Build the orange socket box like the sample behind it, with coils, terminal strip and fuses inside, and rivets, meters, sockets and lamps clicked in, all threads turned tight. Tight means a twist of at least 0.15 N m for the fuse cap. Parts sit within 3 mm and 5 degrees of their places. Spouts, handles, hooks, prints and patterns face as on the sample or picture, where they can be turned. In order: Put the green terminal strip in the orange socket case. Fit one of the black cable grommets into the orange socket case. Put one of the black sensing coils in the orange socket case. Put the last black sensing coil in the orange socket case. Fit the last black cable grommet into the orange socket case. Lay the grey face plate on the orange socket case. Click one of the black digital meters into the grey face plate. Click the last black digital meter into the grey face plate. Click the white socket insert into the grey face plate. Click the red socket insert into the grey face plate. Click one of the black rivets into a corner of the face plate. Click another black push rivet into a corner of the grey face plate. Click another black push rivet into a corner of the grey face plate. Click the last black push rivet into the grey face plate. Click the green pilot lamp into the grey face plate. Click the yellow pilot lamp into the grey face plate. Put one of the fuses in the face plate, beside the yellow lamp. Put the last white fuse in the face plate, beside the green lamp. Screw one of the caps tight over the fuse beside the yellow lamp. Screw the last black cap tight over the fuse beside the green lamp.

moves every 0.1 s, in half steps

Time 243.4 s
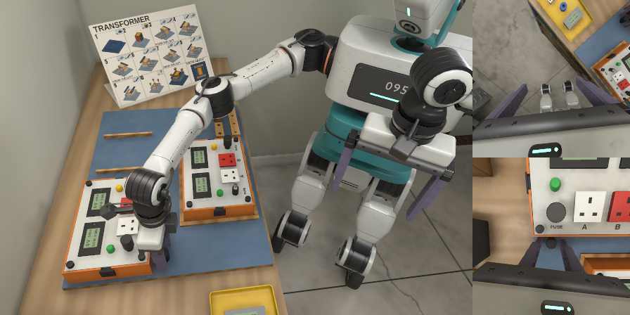C546 R464688344500600500500500600048e492619414 L569624342500600500411500545128e643571339

hold
R500500500500500500465
hold
hold
hold
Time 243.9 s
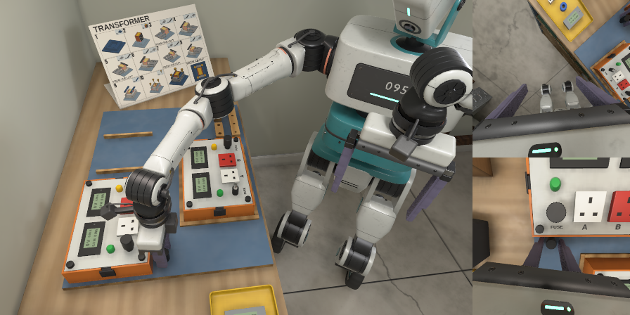C546 R464688344500600500500500600027e492619414 L569624342500600500411500545128e643571339

hold
hold
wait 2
R506472504
R513446513500496500500
